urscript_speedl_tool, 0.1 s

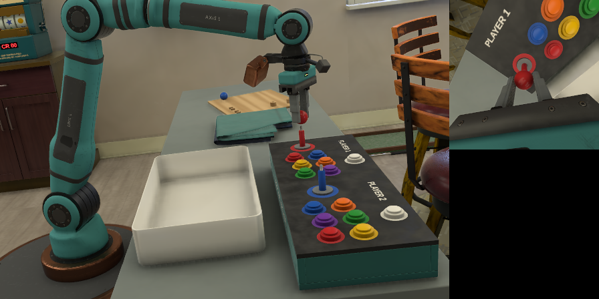R 155 339 1209, 0 100 0, -61 0 -79, 34. Base. Camera 1238, -4 32 95, 99 12 0

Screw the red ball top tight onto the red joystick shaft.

speedl(in_tool([0.000, 0.000, 0.000, 0.00, 0.00, 0.00]), a=5)
rq_move(189)
set_base([0.000, 0.000, 0.00])
